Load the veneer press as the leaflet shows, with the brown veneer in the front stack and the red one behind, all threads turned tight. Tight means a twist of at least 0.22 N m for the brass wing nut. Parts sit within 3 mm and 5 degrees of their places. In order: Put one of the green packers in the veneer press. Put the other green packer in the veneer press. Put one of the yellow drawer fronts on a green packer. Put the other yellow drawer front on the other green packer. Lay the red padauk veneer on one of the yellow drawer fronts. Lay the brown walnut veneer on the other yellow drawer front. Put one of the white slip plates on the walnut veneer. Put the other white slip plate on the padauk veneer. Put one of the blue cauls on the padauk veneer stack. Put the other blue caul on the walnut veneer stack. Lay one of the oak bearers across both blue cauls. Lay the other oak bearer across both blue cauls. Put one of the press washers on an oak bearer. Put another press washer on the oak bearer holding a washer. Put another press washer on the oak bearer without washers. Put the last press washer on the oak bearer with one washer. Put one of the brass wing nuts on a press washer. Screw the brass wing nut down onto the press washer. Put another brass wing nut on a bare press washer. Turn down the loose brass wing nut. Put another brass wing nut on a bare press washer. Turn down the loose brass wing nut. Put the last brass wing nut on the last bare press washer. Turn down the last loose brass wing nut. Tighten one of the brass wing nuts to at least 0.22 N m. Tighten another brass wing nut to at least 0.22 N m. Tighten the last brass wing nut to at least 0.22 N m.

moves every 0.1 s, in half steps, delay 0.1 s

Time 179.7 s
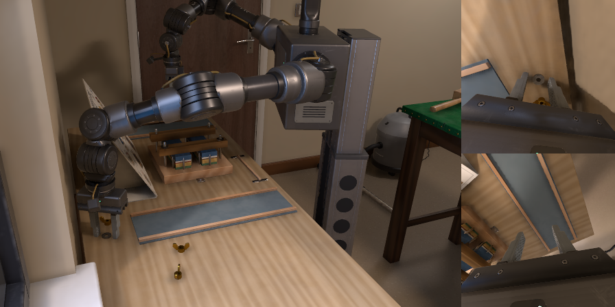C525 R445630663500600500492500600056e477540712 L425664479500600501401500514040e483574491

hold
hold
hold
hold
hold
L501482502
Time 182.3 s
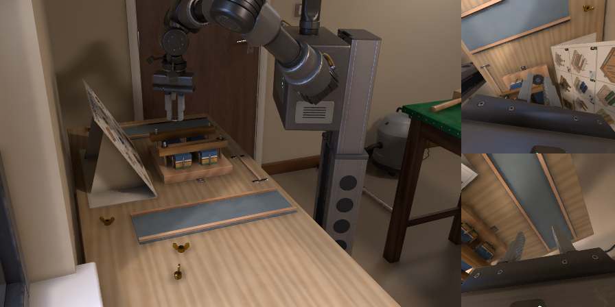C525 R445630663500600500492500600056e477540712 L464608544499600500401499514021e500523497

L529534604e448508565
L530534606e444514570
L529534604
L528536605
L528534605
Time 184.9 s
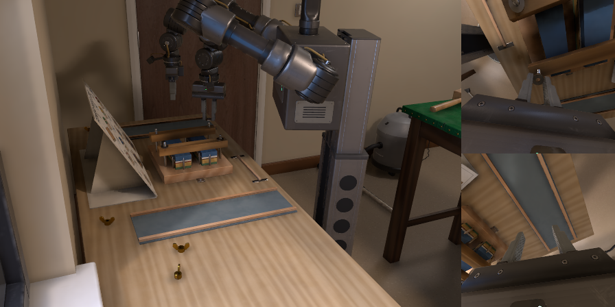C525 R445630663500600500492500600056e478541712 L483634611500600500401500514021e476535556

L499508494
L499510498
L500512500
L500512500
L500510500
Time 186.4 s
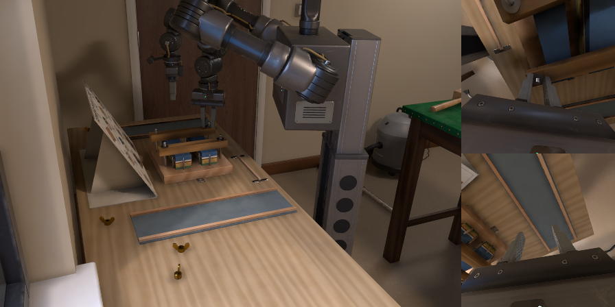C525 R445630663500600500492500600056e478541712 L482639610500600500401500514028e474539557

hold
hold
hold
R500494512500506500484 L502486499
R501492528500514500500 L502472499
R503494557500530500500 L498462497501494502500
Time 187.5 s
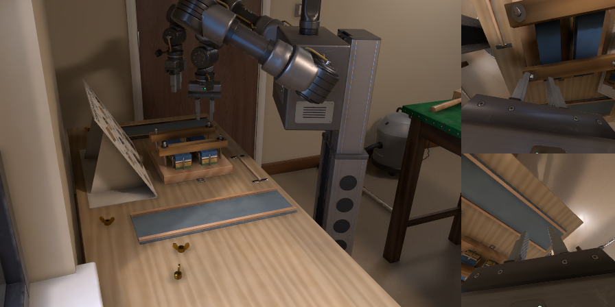C525 R446629689500600499539501592040e489544733 L477631605500600500401500490034e476534547

R504498613502560499500e549498552 L452494445500432500500e497506446
R503500611500560500500e545510550 L460496454500442500500
R502502614501560502500 L471496469500460500500
R503502616503560501500 L480498482500474500500
R503500616502560499500 L489498490
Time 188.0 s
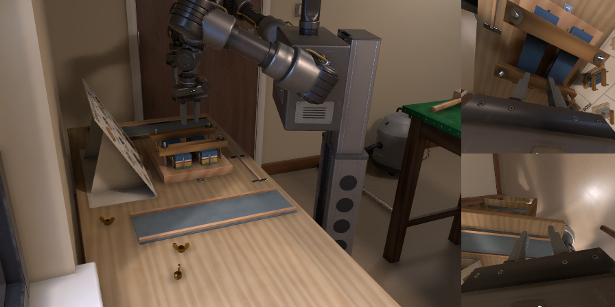C525 R446629722499600500585501553040e501546746 L466630593500600500419500441034e476536536

R504500613502560499500 L498500497500496500500
R504500613500560500500e526512524
R503500611501558502500
R504500613503560501500
R503500611502558499500
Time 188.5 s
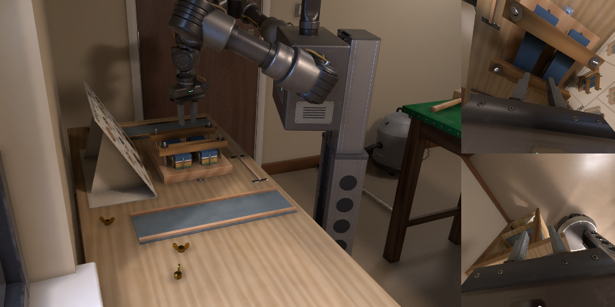C525 R447629749500600499600501507040e508551752 L466630592500600500420500440034e476536536

R501500605502556499500
R501500589502548499500 L499500498
R501500566503536501500
R499500540503522501500
R500498519
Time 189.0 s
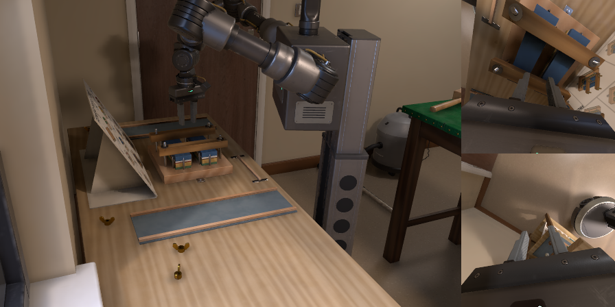C525 R448629772500600500594500465040e504554751 L466630592500600500420500440034e476536536

R499498506
R499498498500500500500
R499500498
hold
hold
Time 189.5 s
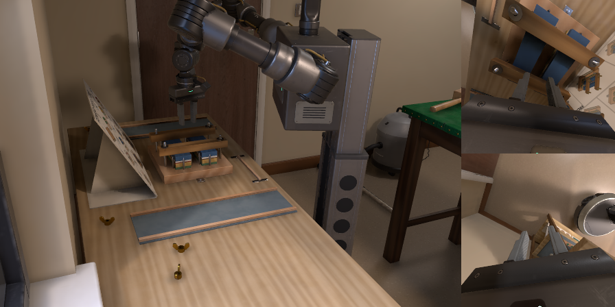C525 R448629774500600500593500462040e504554750 L466630592500600500420500440034e476536536

B500500506
B500500516
B500500529
R497498495 L500500496 B500500541
L500500496500500500500 B500500551
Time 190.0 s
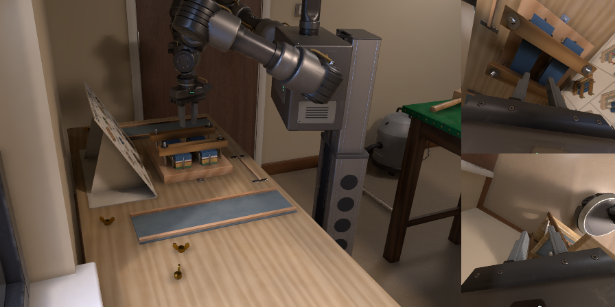C525 R436630764500600500595500470040e493554744 L468630584500600500425500434034e482536528

B501500559
R501498497 L501500497 B501500567
B500500573
R498498497 B500500577
B501500578
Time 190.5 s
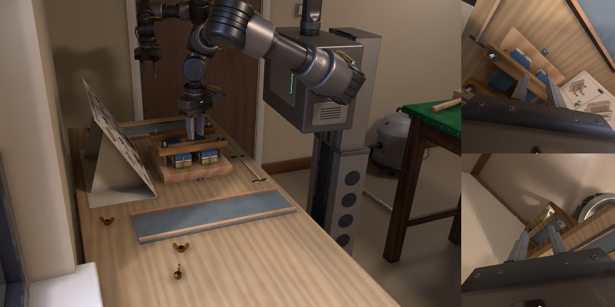C525 R402629724500600500600500494040e463554719 L478630558500600500444500417034e506536508

B501500580
B501500579
B501500576
L503498501 B501500569
B501500563
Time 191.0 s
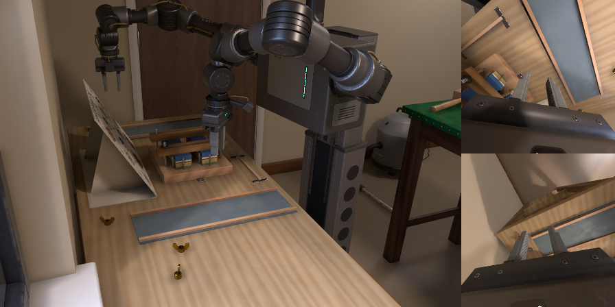C525 R378629670500600500598500522040e437554683 L497630532500600500469500405034e537536492

R502500503 B501500554
B501500545
L499500503 B501500533
R500500504 B501499523
B500499510
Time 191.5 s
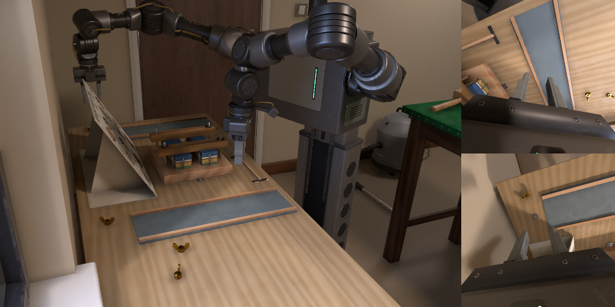C525 R371629639500600500593500537040e427554661 L510630521500600500484500401034e556536488

R501500506 L497500502
R500500504
hold
L502500499
hold
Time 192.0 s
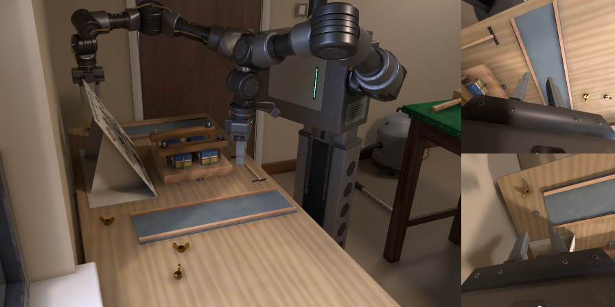C525 R371629640500600500593500537040e427554661 L510630521500600500484500401034e556536488

hold
hold
hold
hold
hold
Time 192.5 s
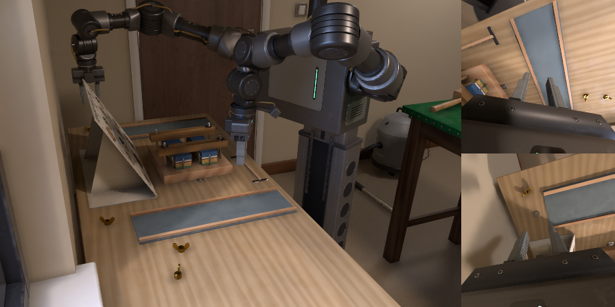C525 R371629640500600500593500537040e427554661 L510630521500600500484500401034e556536488

R500514500 B500500500
R500532500
R498558501
R497576499
R497584499
R499574498
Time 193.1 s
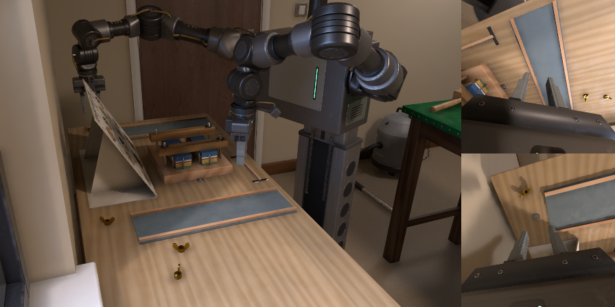C525 R371643640500600500593500537040e426562662 L510630521500600500484500401034e556536488

R499554498
R500534500
R500516500
hold
hold
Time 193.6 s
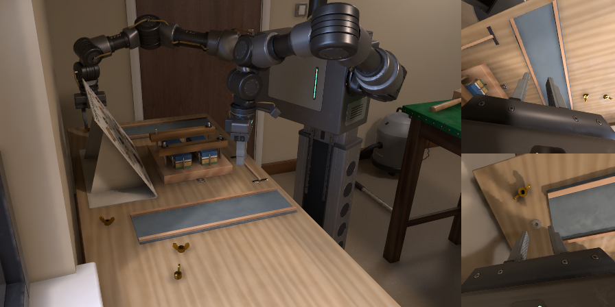C525 R370654639500600500593500537040e425567662 L510630521500600500484500401034e556536488

R499512498
R496528498
R494538499
R496540500
R498536501
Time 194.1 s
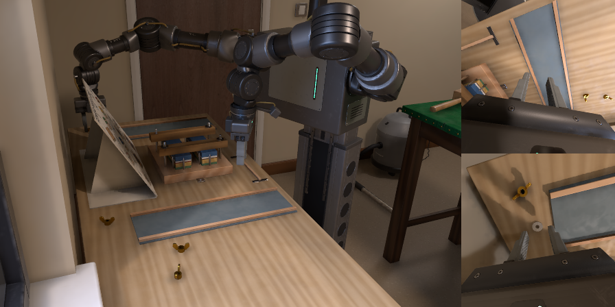C525 R369660639500600500593500537040e424571660 L510630521500600500484500401034e556536488

R500526500
R502512499
R502502499
hold
hold
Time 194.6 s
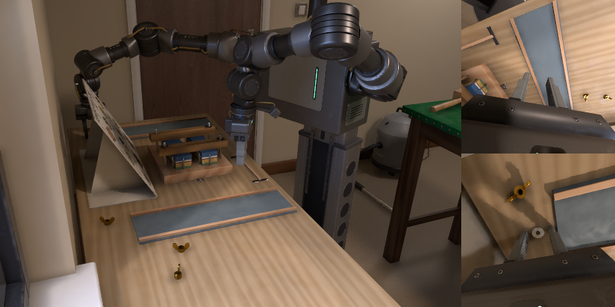C525 R369664639500600500593500537040e424573660 L510630521500600500484500401034e556536488

R500500500500498500460
hold
R500500500500500500500
hold
hold
hold
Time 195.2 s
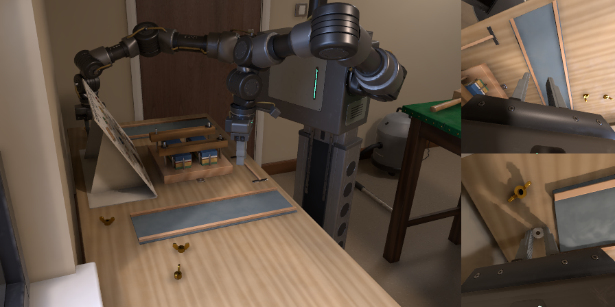C525 R369664639500600500593500538021e424573660 L510630521500600500484500401034e556536488

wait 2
R503482501
R507462500
R524436501
R546422502
R570422503500498500500
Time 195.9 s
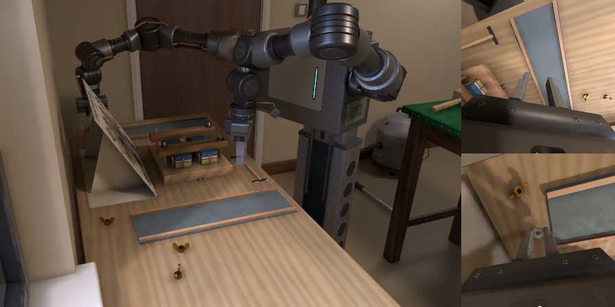C525 R374653639499600500593501537021e426566668 L510630521500600500484500401034e556536488

R588432505
R595436505e533474576
R597438501501498497500e535462563
R600444490e533450546
R600452476e526452526
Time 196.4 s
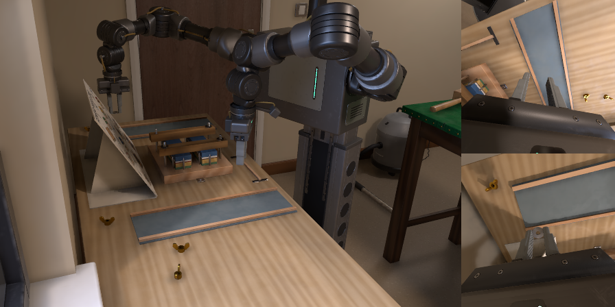C525 R398636639499600500592501539021e435558686 L510630521500600500484500401034e556536488

R590466451501498497500e510460496
R578482428e496460467
R570494412501498497500
R567498407
R568496404499498498500
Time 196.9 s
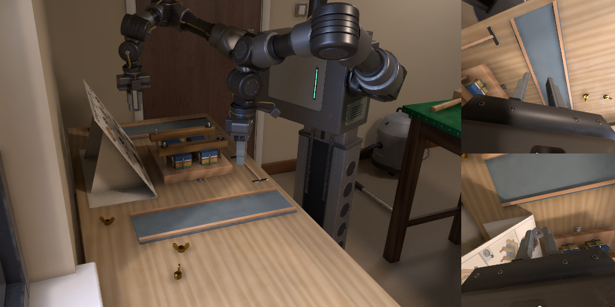C525 R420631618499600501591501540021e434548677 L510630521500600500484500401034e556536488

R569496406e488462416
R569498406499498498500e491462409
R567498407499498498500e493468405
R561498413499498498500e496476411
R554500427499498498500e499482423
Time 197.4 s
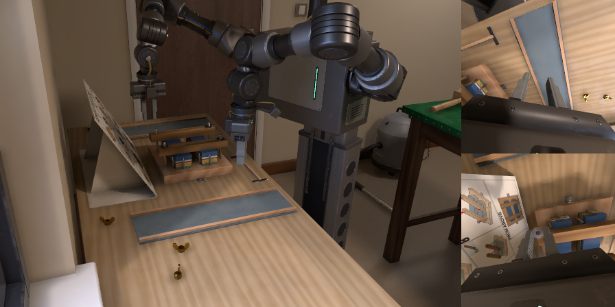C525 R435630597499600500591501542021e432539654 L510630521500600500484500401034e556536488

R538508451499498498500e497498446
R521512473e494510468
R508512490
hold
hold
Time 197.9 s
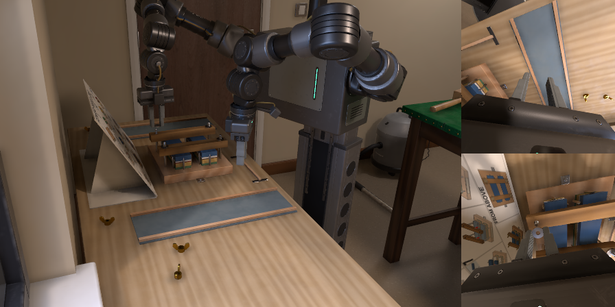C525 R440632590500600500590500543021e431539646 L510630521500600500484500401034e556536488

hold
hold
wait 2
R498500501
R498502504
R495506508
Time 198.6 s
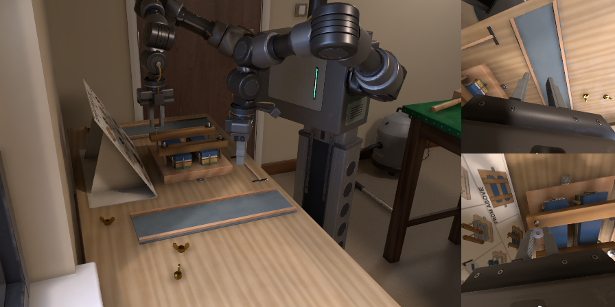C525 R440632590500600500590500543021e431539646 L510630521500600500484500401034e556536488

R496506509
R496506509
R495506508
R498510504
R498510501
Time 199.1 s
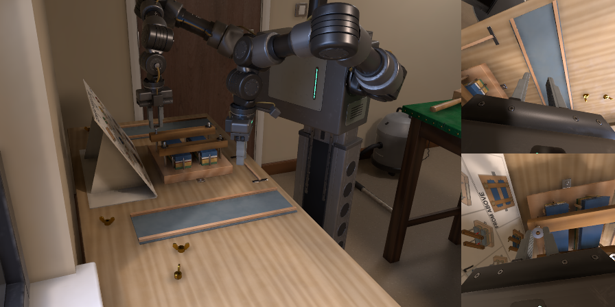C525 R439634592500600500590500543021e430541648 L510630521500600500484500401034e556536488

R500512500
R500512500
R502512499
R500510500
R500510500
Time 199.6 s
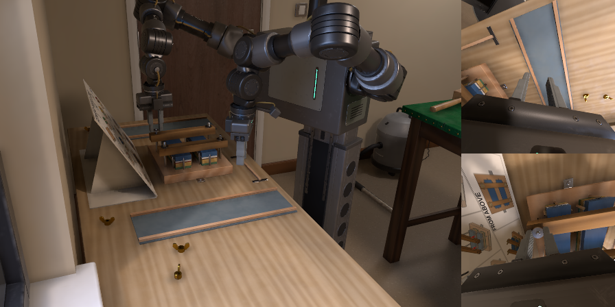C525 R439638592500600500590500543021e430543647 L510630521500600500484500401034e556536488

R500510500
R502508499
Re496512500
hold
hold
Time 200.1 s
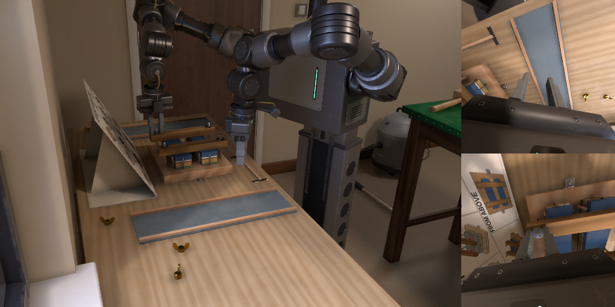C525 R439639592500600500590500543021e429545647 L510630521500600500484500401034e556536488

hold
R500500500500500500513
hold
hold
hold
hold
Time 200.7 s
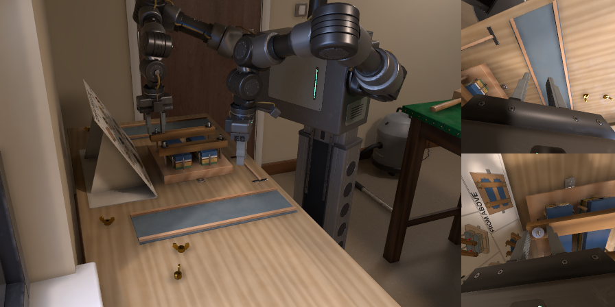C525 R439639592500600500590500543034e429545647 L510630521500600500484500401034e556536488

hold
R501484502
R499468503
R495462510500506500500
R486466523500512500500
R469480545500522500500
R451494566500530500500
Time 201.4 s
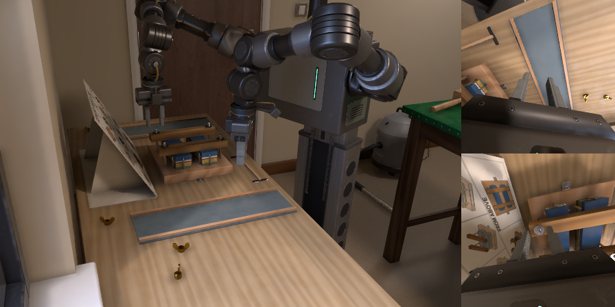C525 R437632596500600500593500537034e430543655 L510630521500600500484500401034e556536488

R442500581500538500500e508520585
R436500591500542500500
R436500591502544499500
R436500591502544499500
R435500592501544502500e518532571
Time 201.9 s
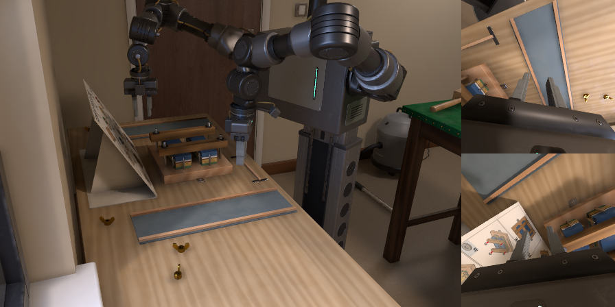C525 R421631618501600500600499502034e433551678 L510630521500600500484500401034e556536488

R434502590501544502500e521518560
R429506586501544502500e518510545
R425510580503540501500e511508526
R413520565503536501500e499508503
R404530550501532502500
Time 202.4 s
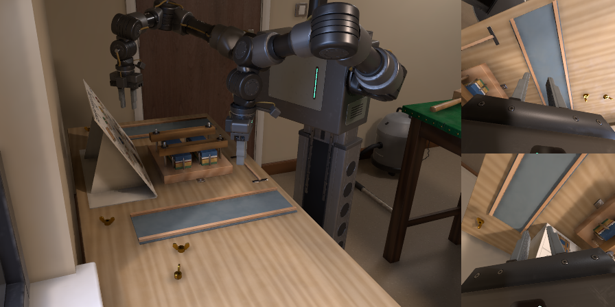C525 R402633640501600499593499464034e436555688 L510630521500600500484500401034e556536488

R400536540502528503500
R398538537502526503500e471518450
R400538532501526502500e465532437
R401540531501526502500
R407538529501522502500
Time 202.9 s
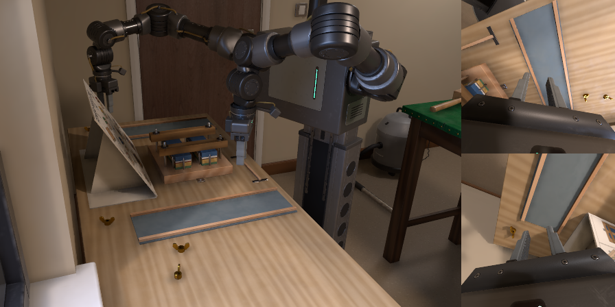C525 R377643651501600499581499441034e429561673 L510630521500600500484500401034e556536488

R419532524501520502500
R441524518502514503500
R460514508502508503500e484546428
R479506504
hold
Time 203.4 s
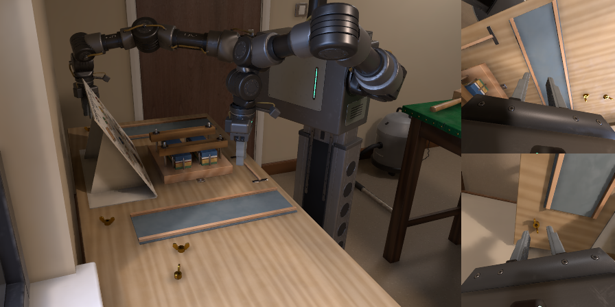C525 R360650656501600500572500431034e423571652 L510630521500600500484500401034e556536488

hold
hold
R499510498498502501500
R499522498
R500538500
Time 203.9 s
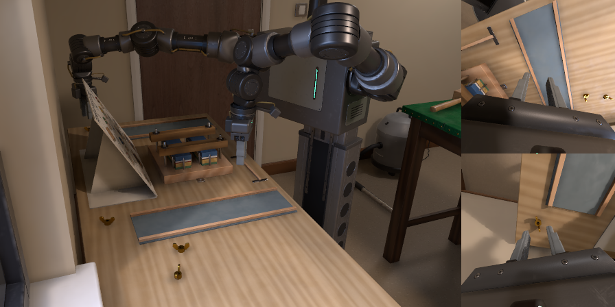C525 R360651656500600500572500430034e423573653 L510630521500600500484500401034e556536488

R500548500
R500546500500502500500
R500536500
R500526500
R500518500
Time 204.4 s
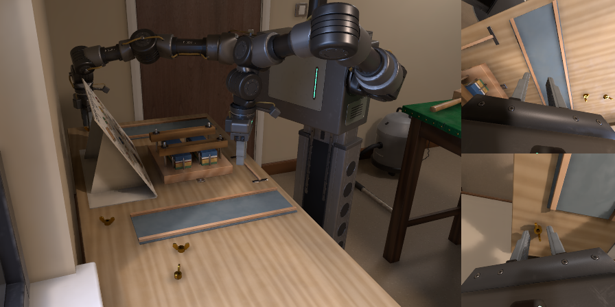C525 R360662656500600500571500430034e423580652 L510630521500600500484500401034e556536488

hold
R502502499
hold
hold
R500500500501500502466
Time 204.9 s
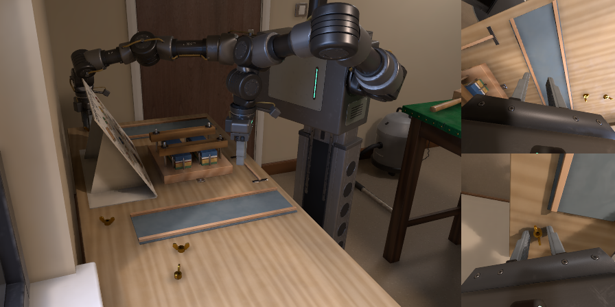C525 R360664656500600500571500430034e423580652 L510630521500600500484500401034e556536488

hold
R500500500500500500500
hold
hold
hold
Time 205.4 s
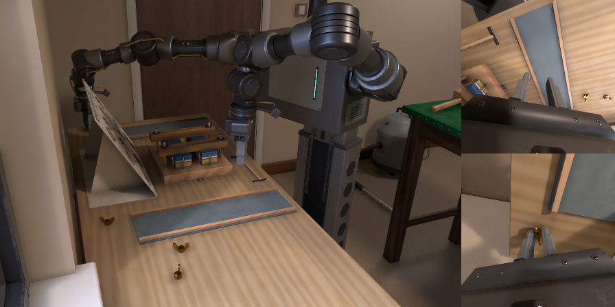C525 R360664656500600500571500430016e423580653 L510630521500600500484500401034e556536488

R501496502
R503482501
R508464497500498500500
R526442489500490500500
R549428484500482500500
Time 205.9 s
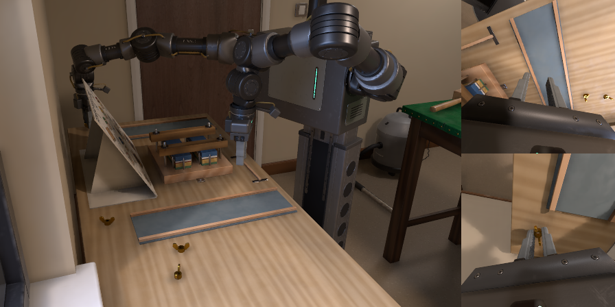C525 R362657655500600500573500432016e424574658 L510630521500600500484500401034e556536488

R572430476500474500500e531432608
R591442472499468498500e535456603
R599450467499466498500e533480588
R597452466499466498500e530482568
R596454464501464497500e529464548
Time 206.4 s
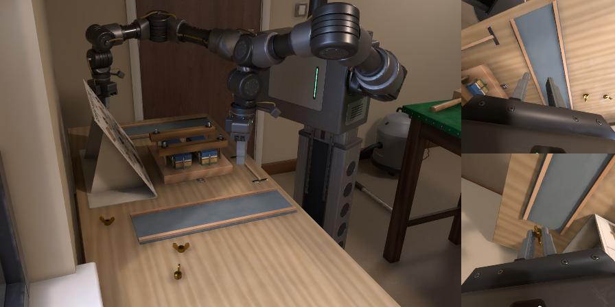C525 R384642648499600499589501454016e432563683 L510630521500600500484500401034e556536488

R600454464501464497500e528458537
R599458458501460497500e521462522
R594464447501456497500e512464504
R584478434501450497500e501462478
R575488420501446497500
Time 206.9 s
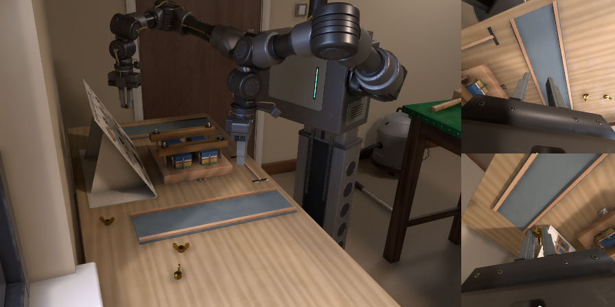C525 R408632635498600500600502491016e437553687 L510630521500600500484500401034e556536488

R572494411501442497500
R570496407501442497500
R571496406501440497500e485458420
R571498406499440498500e490458415
R570498407499440498500
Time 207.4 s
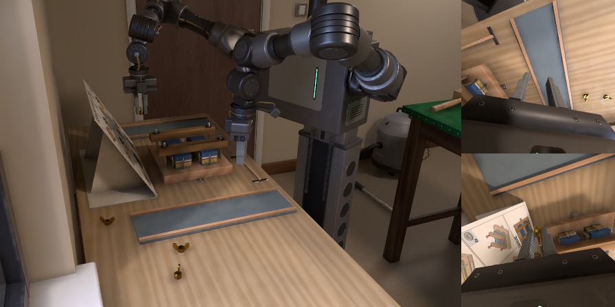C525 R426630611499600500590501543016e433542669 L510630521500600500484500401034e556536488

R568496408499442498500e487482411
R562496417501448497500e489490417
R553500430501454497500e494490426
R537508454499468498500e500494446
R521514473499482498500
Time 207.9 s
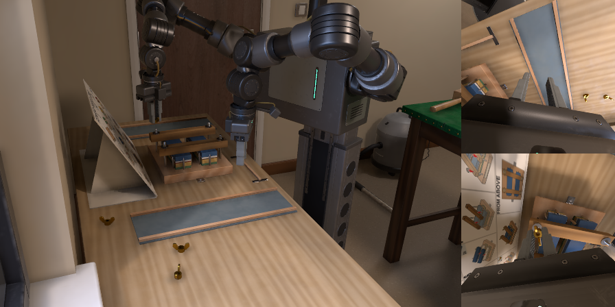C525 R440630592499600500564501577016e432538649 L510630521500600500484500401034e556536488

R508512490
hold
hold
hold
hold
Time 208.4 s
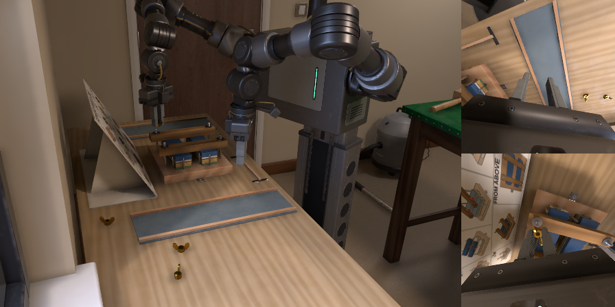C525 R441632591500600500562500579016e431539647 L510630521500600500484500401034e556536488

hold
hold
R499500503
R496504505
R494506506
R493506507
